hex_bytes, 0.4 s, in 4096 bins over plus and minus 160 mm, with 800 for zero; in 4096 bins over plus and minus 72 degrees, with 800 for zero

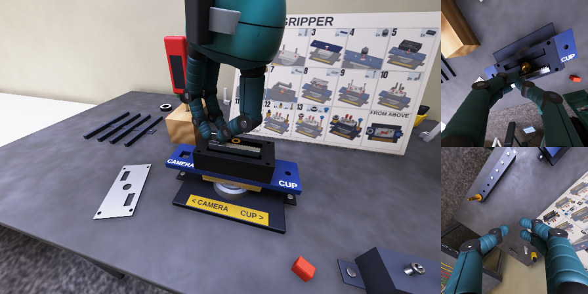R 331 -41 140, 1 100 0, -50 0 87, 17, tips 0 -18 145, 12 16 147, -12 16 146. L -3 106 175, -11 99 13, 72 17 -68, 0, tips 0 8 144, 12 -1 144, -12 -9 147. Base. Head 0 38. Camera 233, 0 61 79, 100 0 0

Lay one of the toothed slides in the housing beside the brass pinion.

800800800800800800DC68008008008008008008008008007F581082F7F77EC803FFF800800800800800800800800800800800800800800
